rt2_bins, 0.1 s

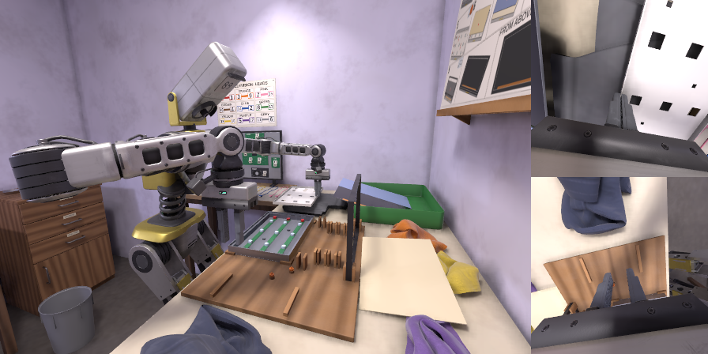R 324 -321 163, 0 0 -100, -99 11 0, 25. L 441 428 63, 0 1 -100, -100 9 0, 1. Base. Camera 550 -805 401, -28 94 -20, 96 28 -4

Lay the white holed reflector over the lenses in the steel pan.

0 128 128 128 128 128 128 197 128 128 129 128 128 128 254 128 128 128
